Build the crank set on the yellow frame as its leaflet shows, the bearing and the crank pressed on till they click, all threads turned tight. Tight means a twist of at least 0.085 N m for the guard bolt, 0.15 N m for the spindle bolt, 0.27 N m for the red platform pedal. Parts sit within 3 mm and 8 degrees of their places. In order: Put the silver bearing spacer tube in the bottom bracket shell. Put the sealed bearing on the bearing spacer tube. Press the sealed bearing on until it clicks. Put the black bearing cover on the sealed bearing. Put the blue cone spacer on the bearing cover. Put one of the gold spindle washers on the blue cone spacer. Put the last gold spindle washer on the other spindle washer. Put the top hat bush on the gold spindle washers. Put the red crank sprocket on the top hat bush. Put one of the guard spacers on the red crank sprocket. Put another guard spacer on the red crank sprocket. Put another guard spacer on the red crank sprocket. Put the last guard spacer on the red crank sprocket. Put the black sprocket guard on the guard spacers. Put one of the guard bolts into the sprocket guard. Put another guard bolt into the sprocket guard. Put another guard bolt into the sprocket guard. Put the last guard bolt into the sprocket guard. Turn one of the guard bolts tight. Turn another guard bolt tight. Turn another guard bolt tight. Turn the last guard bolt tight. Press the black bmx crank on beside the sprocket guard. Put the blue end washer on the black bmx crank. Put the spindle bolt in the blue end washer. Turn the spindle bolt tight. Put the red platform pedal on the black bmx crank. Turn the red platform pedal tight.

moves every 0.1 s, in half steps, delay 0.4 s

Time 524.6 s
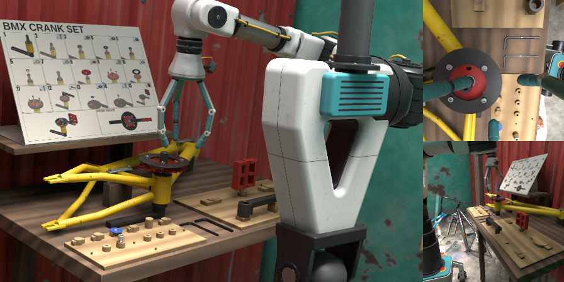C513 R489583613500600500529500404065t500462699i535520700m466520700e575529640

R514494501
R530494506t500505500i496497500m504498500
R551502511t500504500i496498500m504498500
R571512516t500504499i496498499m504497499
R589524521t500517496i480489495m520488495
R599534525t500502500i497498500m502499500
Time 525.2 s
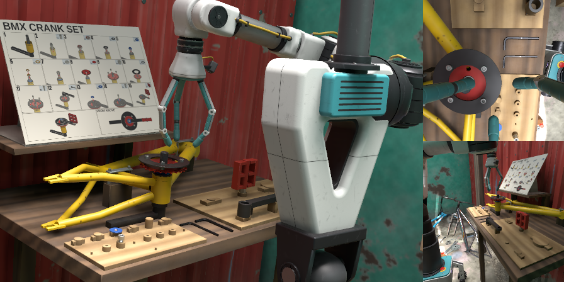C513 R491583614500600500529500404055t500467700i530517699m471517699e578529640

R601544525t500495502i504502502m495503502
R599550525t500491502e616526488
R595556523e611524482
R589562521502500498500e601526476
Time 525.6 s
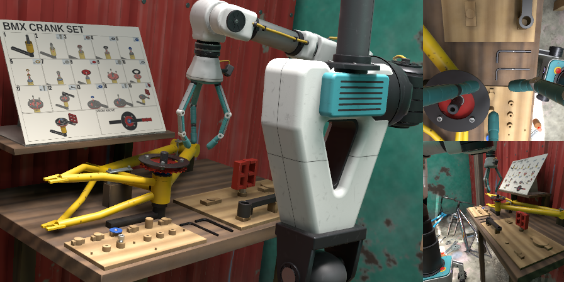C513 R502585617499600500529500404036t500475698i521512698m479512698e588531641

R579574518e595530475
R561574513
R536564506
R516544501
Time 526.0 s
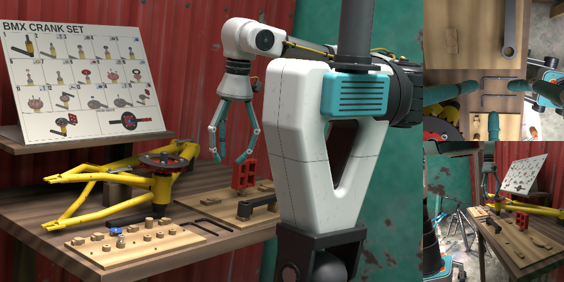C513 R520594622499600500529500404045t500471700i525514700m475515699e609536639

R504528498
R500516498
hold
R500502498
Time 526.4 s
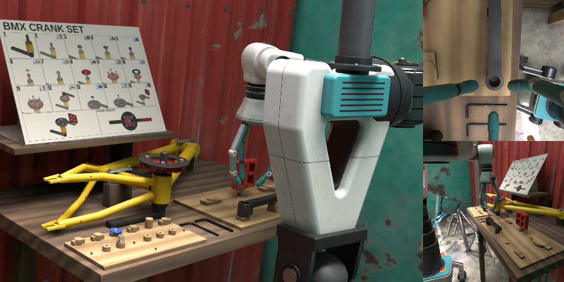C513 R532607625500600500529500404045t500470700i525514700m475515699e622541635

hold
R500498496
hold
hold
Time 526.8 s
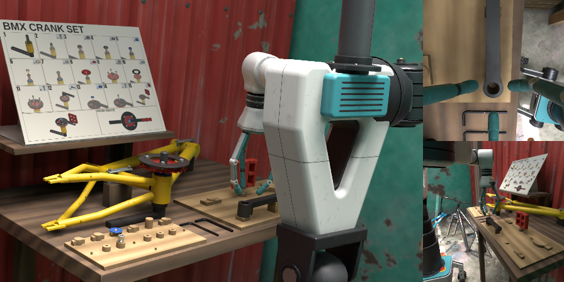C513 R533612625500600501529500404045t500470700i525514700m475515699e623543635

R498508498
R498520498
R500534498
R500540498500500500500
R500536496
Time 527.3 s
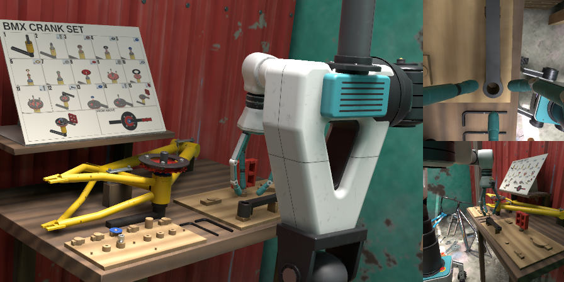C513 R533612625500600501529501404045t500470700i525514700m475515699e623543635

R498528496
R498516498
R500510498
hold
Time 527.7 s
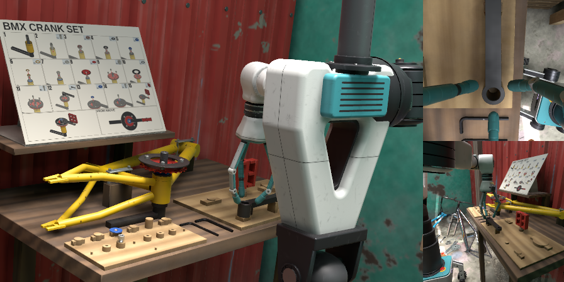C513 R533619625500600500529500404045t500470700i525514700m475515699e623546635

hold
hold
Rt500503500i497498500m502499500
Rt500505500i495497500m504498500
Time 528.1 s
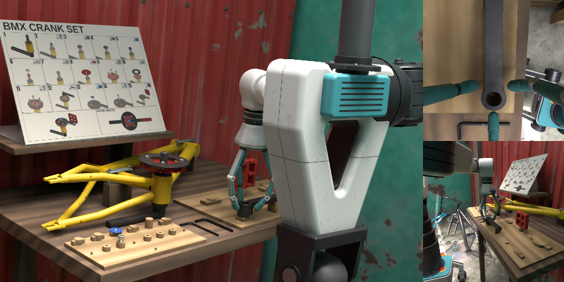C513 R532622625500600500529500404045t500470700i525514700m475515699e623547634

Rt500505500m504498500
Rt500505500i495497500m504497500
Rt500505500i495497500m504497500
Rt500505500i495497500m504498500
Rt500505500i499500500m501500500
Rt500512496i484491494m515491495
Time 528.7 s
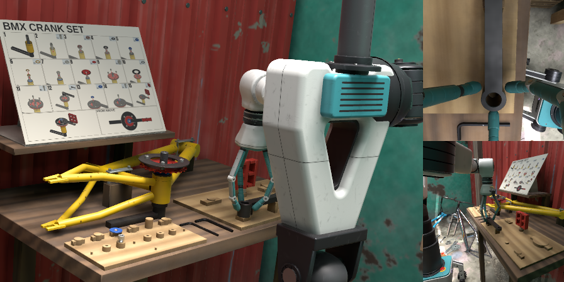C513 R532622625500600500529500404035t500476699i520511700m479513699e623547634

Rt500524490i468482485m531482486
Rt500533485i457474476m543475477
Rt500528489i461477480m539478481
Rt500520493i469481485m530482487
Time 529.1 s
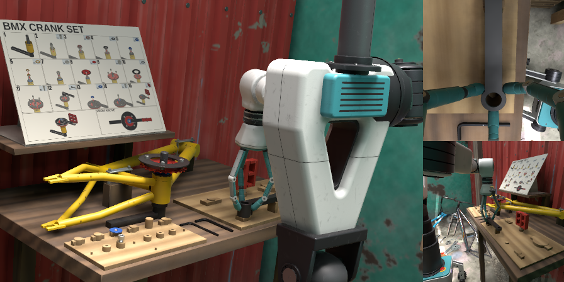C513 R532622625500600500529500404028t500481700i518510700m481511700e623547634

Ri468481485
R500496496500500500500
hold
hold
Ri468482485m531483486
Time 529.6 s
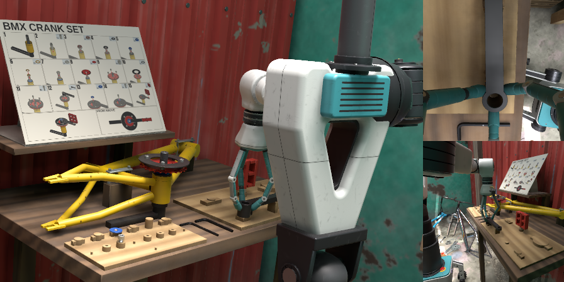C513 R532622625500600500529500404026t500483698i517510699m482511699e623547634

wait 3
R500492496
R500486496
R498478498
R498470496t500520493i467483485m531484487
R496456496t500522493i465482484m532483486
R494438496t500520493i467483485m530484487
R478414495t500522492i465482483m532482485
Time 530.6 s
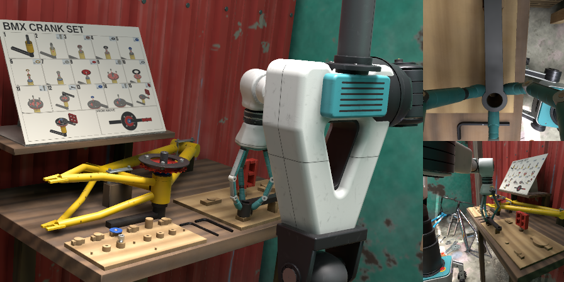C513 R533621625500600500529500404026t500482698i517510700m482511699e623547634

R458398494t500525491i461480481m536480483e455458516
R431398492t500528489i457478477m540478480e431456524
R415406491500502498500t500530488i455477476m542477479e413458525
R403420489
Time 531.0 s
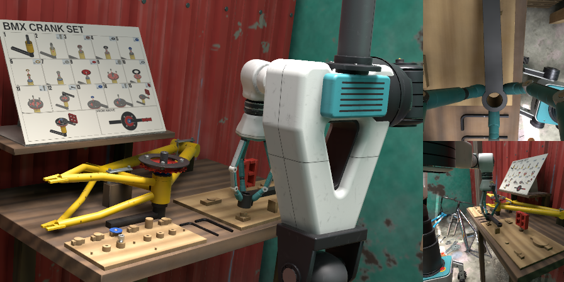C513 R532612625500600500529500404026t500482698i517510700m482511699e622543635

R393430490
R387442486500502500500
R383452486
R381462486
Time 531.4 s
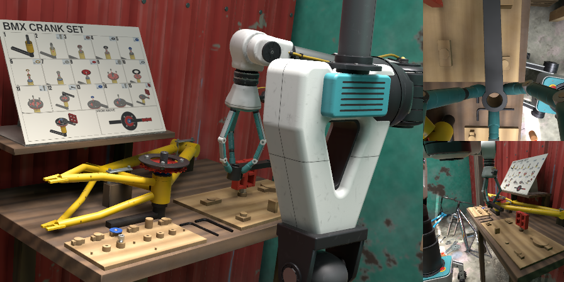C513 R519595624500600500529500404025t500483698i517510699m482511699e606535640

R385470488502502500500
R405482489e417486488
R431492492502502502500
R460500494502502502500
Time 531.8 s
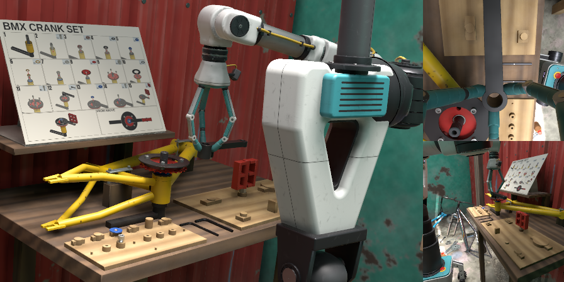C513 R499585623500600499528499404025t500483698i517510699m482511699e583531641

R480506495
R490504497
hold
hold
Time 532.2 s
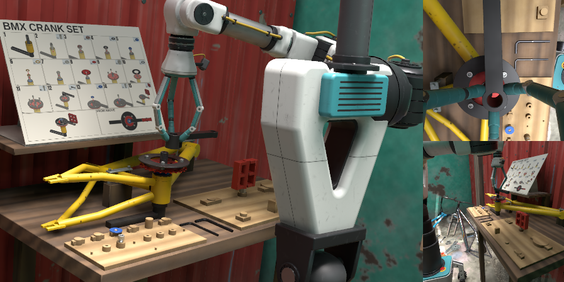C513 R483583621501600499527499404025t500483698i517510699m482511699e570529639

Rt500529488i454478475m542478478
hold
hold
R500500498502504496500e496490498
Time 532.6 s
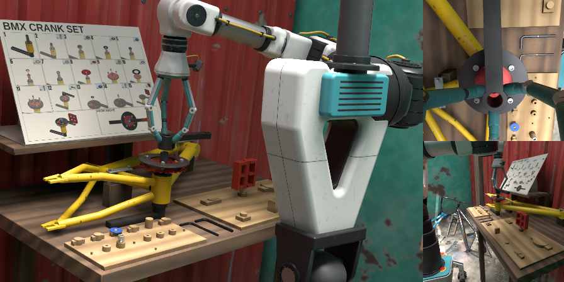C513 R481584621500600500526500404025t500483698i517510699m482511699e569530638

R498502498504506492500e486482495
R498504498504506492500e488476495
R498506496t500528489i455477475m542478479
R500506498e502490500
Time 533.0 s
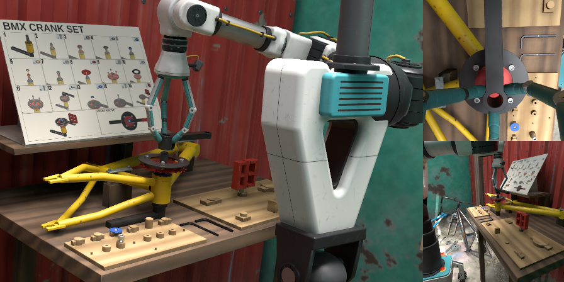C513 R481584621501600500526500403025t500483698i517510699m482511699e569529638

R500506498
R500506498
R502506496
R502510496
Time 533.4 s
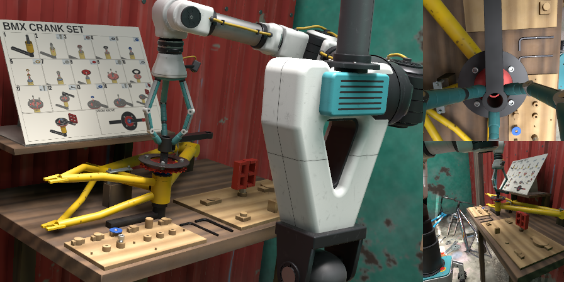C513 R481586621504600501523500403025t500483698i517510699m482511699e567526638

R500514498
R500520498
R500522496
R500518496
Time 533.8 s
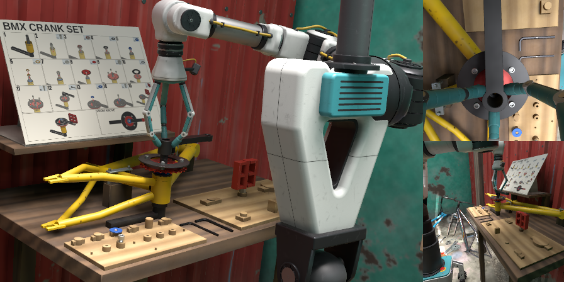C513 R481587621504600501523500403025t500483698i517510699m482511699e567526638

R500512496t500527490i454477475
R500506498
R500502498
hold
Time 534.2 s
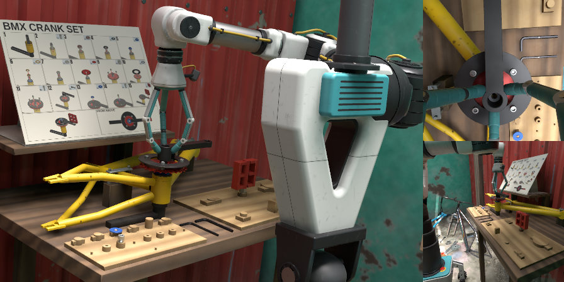C513 R481592621504600501523500403025t500483698i517510699m482511699e568529638

R500498496
hold
Ri454478475m543479479
hold
hold
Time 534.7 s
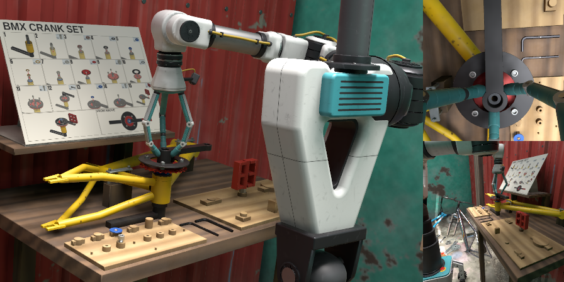C513 R481593622504600501523500403025t500483698i517510699m482511699e568529638

hold
hold
R500498498500496500500
R500498498500490500500
R500496498500486500500
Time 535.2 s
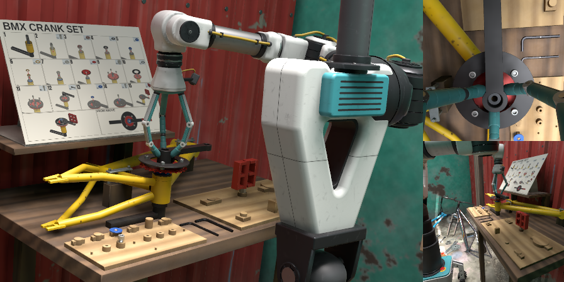C513 R481593621504600501523500403025t500483698i517510699m482511699e568529638

R500496496500486500500
hold
hold
R500496496502502500500i453478474
